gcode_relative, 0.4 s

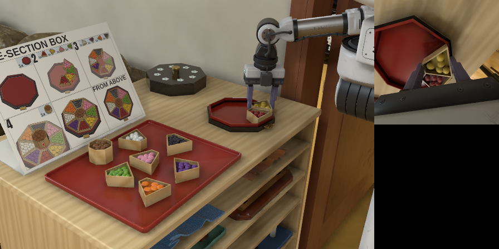R 606 -181 42, 1 1 -100, -72 -69 -1, 57. Base. Camera -80 922 630, 59 -66 -46, -74 -67 1

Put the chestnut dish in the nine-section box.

G91 G1 X0.0 Y0.7 Z-4.0 A0.0 B0.0 C0.0 S71.9
